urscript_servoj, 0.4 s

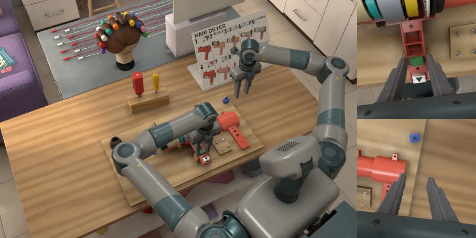R joints 88 58 -81 103 -89 97 -126, 586 -374 156, -1 1 -100, -16 -99 -1, 41. L joints 85 8 -90 106 -95 91 -93, 487 -70 81, 0 1 -100, -19 -98 -1, 38. Torso joints 663. Base. Camera -149 546 1502, 47 -36 -80, -61 -80 0
servoj([1.5376, 1.0145, -1.4139, 1.8012, -1.5545, 1.6981, -2.1963]) # right
rq_move(173) # right
servoj([1.4787, 0.1441, -1.5638, 1.8569, -1.6634, 1.5944, -1.6176]) # left
rq_move(179) # left
set_torso([0.663])
set_base([0.000, 0.000, 0.0000])

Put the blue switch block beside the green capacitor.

servoj([1.4807, 0.8813, -1.4373, 1.5500, -1.6327, 1.6281, -2.6112]) # right
rq_move(167) # right
servoj([1.5321, 0.3117, -1.5070, 2.0183, -1.5845, 1.6381, -1.5033]) # left
